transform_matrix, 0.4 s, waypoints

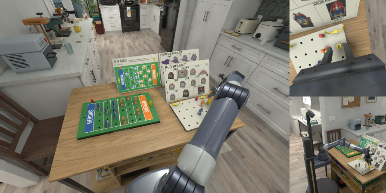R 527 -522 113, 35 2 -94, 7 -100 0, 38. Base. Head -14 44. Camera 21 131 726, 70 -18 -69, -25 -97 0
matrix: 0.936 0.070 0.345 0.527 0.067 -0.998 0.020 -0.522 0.346 0.004 -0.938 0.113; gripper: 0.038
base: 0.000 0.000 0.000
head: -0.252 0.761

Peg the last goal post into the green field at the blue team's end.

matrix: 0.936 0.069 0.344 0.528 0.067 -0.998 0.018 -0.524 0.345 0.006 -0.939 0.054
